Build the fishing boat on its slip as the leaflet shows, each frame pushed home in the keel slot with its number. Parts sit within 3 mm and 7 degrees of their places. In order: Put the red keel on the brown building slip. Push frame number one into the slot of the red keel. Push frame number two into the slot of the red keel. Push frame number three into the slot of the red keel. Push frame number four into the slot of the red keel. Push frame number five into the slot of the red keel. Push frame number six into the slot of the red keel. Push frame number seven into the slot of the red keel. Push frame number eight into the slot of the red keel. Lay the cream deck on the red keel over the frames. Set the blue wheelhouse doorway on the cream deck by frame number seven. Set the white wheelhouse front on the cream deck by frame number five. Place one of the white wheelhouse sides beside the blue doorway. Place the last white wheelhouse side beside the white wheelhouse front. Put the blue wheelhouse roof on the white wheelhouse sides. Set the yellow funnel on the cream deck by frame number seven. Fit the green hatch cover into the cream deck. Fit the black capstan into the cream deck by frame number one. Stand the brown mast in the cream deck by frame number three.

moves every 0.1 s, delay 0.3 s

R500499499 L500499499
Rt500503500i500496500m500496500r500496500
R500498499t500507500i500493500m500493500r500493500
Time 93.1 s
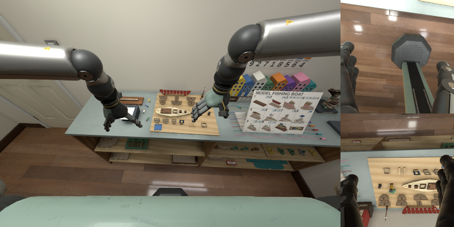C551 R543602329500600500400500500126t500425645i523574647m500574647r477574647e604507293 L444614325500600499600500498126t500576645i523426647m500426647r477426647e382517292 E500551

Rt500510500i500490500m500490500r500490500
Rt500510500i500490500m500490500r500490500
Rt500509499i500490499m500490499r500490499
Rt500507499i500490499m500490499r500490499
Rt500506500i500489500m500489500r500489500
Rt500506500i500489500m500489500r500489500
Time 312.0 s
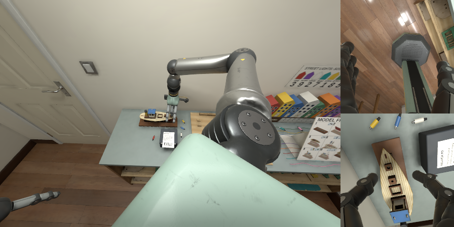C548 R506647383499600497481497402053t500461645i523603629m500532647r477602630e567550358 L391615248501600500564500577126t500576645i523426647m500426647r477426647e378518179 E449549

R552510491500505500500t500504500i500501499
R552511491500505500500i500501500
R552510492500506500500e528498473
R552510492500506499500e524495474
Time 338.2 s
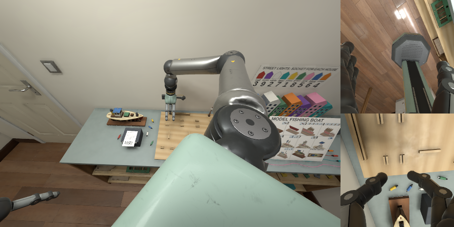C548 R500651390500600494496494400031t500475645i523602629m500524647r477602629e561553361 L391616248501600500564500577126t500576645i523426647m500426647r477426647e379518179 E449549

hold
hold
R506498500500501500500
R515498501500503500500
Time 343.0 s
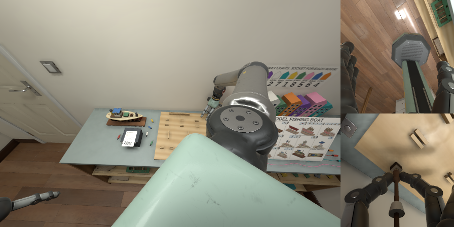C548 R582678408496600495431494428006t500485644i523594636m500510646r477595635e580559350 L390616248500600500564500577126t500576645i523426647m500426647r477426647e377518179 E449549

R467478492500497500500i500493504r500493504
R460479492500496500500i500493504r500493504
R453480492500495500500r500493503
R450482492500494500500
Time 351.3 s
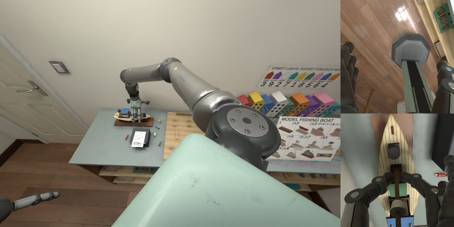C548 R440661391498600498496498400009t500485644i523579645m500512646r477577645e501558359 L391616247501600500564500577126t500576645i523426647m500426647r477426647e378518179 E449549

Rt500492500i500509495m500509500r500509495
Rt500490500i500514492m500512500r500514493
Rt500492500i500514492m500509500r500518489
R500499499t500496500i500512491
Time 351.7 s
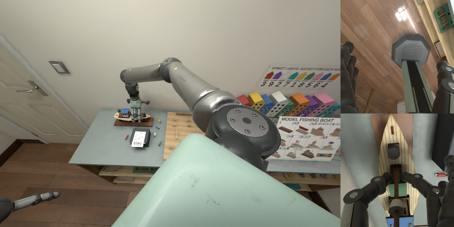C548 R440661391498600498496498400013t500482644i523580645m500513646r477578644e501558359 L391616247501600500564500577126t500576645i523426647m500426647r477426647e378518179 E449549

Ri500508494r500510493
Rr500506495
Rr500505496
Ri500504496
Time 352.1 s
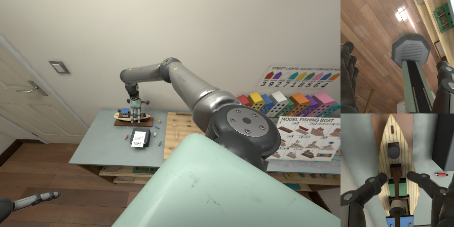C548 R439661391498600498496498400031t500474645i523595636m500523646r477596634e501558359 L391616247500600500564500577126t500576645i523426647m500426647r477426647e378518179 E449549

Ri500504496
hold
R501496499i500502498
R501490499
R501482499
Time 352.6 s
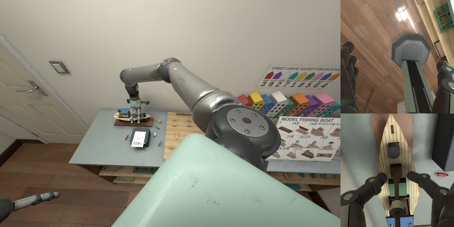C548 R439661391498600498496498400031t500474645i523599633m500524646r477602629e501559359 L391616247501600500564500577126t500576645i523426647m500426647r477426647e378518179 E449549

R501474498i500503498
R501467498
R501460499i500504496
R501455499i500504496e500470499
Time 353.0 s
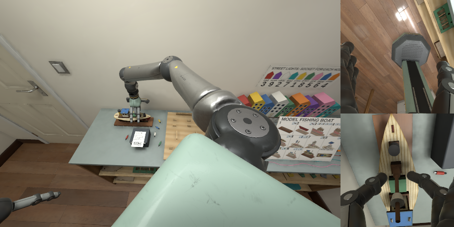C548 R439657391498600498497498400031t500474645i523597634m500524646r477602629e502556360 L391616247501600500564500577126t500576645i523426647m500426647r477426647e378518179 E449549

R501452499i500503497e499464497
R502455494t500496500m500504500e503468497
R505467483t500493500m500508500e508477499
R508479473t500492500m500509500e513480500
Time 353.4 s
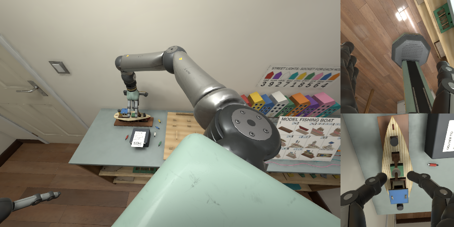C548 R439641391497600498496498400031t500474645i523601631m500524646r477602629e505546360 L391616247501600500564500577126t500576645i523426647m500426647r477426647e378518179 E449549

R510490465e515485501
R511497461t500496500
R509502462500500500500
R508504467
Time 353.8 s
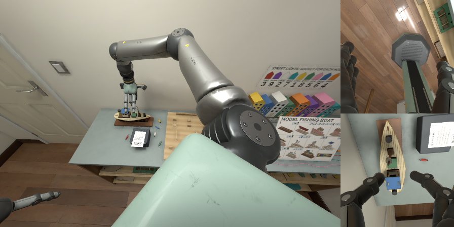C548 R441626385497600498496498400043t500469645i523602629m500530646r477602629e510534361 L391616247501600500564500577126t500576645i523426647m500426647r477426647e378518179 E449549

R506505476
R503503486
R502501494
hold
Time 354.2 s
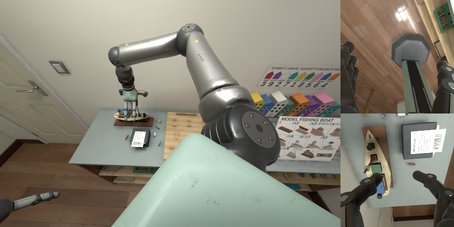C548 R445627369498600499496499400049t500466645i523602629m500533646r477602629e517533362 L391616247501600500564500577126t500576645i523426647m500426647r477426647e378518179 E449549

hold
hold
hold
hold
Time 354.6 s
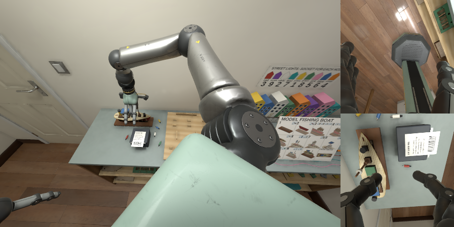C548 R445628366498600499496499400049t500466645i523602629m500533646r477602629e518533362 L391616247501600500564500577126t500576645i523426647m500426647r477426647e378518179 E449549

hold
hold
hold
hold
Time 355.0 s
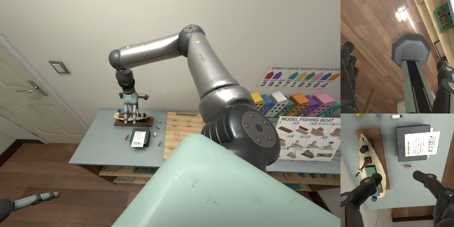C548 R445628366498600498496498400049t500466645i523602629m500533646r477602629e518533362 L391616247500600500564500577126t500576645i523426647m500426647r477426647e378518179 E449549

hold
hold
hold
hold
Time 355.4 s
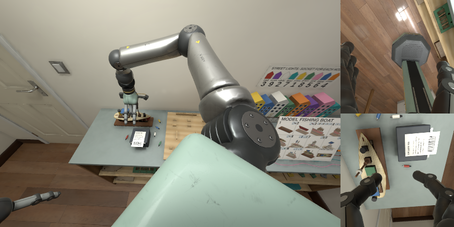C548 R445628366498600498496498400049t500466645i523602629m500533646r477602629e518533362 L391616247501600500564500577126t500576645i523426647m500426647r477426647e378518179 E449549

done
